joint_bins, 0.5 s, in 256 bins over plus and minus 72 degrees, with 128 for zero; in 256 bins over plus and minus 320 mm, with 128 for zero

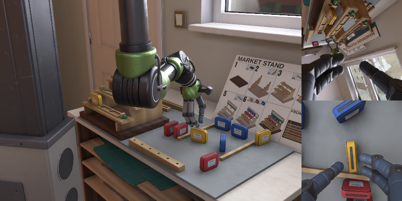R joints 6 -5 98 -25 -58 -158, 471 -328 948, -9 -19 -98, -90 43 0, 26, tips 0 -22 146, 12 21 147, -12 21 147. L joints 33 26 68 88 -81 150, 628 305 1174, 11 -92 -38, 91 -6 41, 25, tips 0 22 146, 12 -20 147, -12 -20 147. Torso joints 825. Base. Camera -649 -429 1419, 92 22 -33, 23 -97 -3

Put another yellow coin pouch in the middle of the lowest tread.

130 129 116 125 139 133 52 128 128 128 128 128 128 128 128 128 128 128 128 128 128 128 50 128 128 128 128 128 128 128 128 128 128 128 128 128
